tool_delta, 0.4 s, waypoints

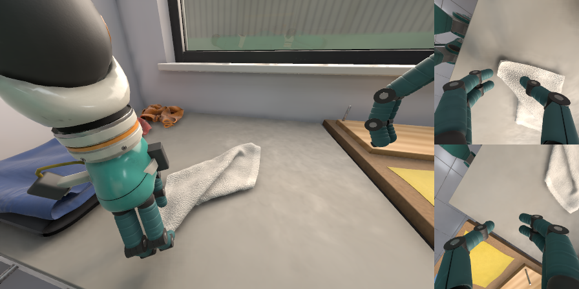R 230 86 137, -10 99 2, -47 -7 88, 42, tips 0 -30 145, 12 29 147, -12 29 146. L -90 219 136, 9 99 9, -28 -7 96, 44, tips 0 31 146, 12 -31 147, -12 -30 147. Base. Head 14 32. Camera 1061, 0 52 85, 100 0 0

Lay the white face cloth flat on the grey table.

R500509501500500500502t500499500i500501499m500501500 L499499490500500500499t500500500i500500500m500500500 E500500
